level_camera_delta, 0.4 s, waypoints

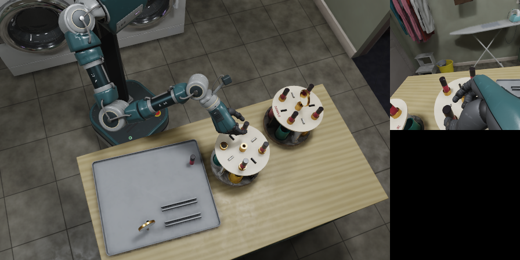R 246 1130 541, 74 66 13, 16 1 -99, 18, tips 15 23 124, 15 70 126, 7 43 74, -10 40 64, -22 39 58. Base. Camera 2175, 6 91 42, 100 -7 0

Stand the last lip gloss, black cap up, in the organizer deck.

R432508476499510499499t500500500i500500500m500500500r500500502l501500501 B500500500
